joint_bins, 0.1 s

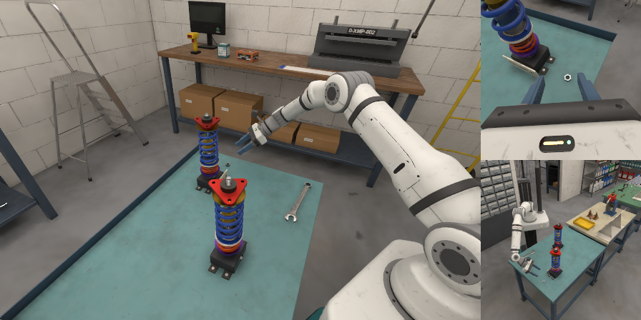R joints 16 66 65 63 59 62, 796 -38 107, 34 70 -63, 89 -45 -1, 58. Torso joints 476. Camera 112 446 652, 66 -47 -59, -56 -82 3

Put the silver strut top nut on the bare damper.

127 132 123 128 128 129 135 128
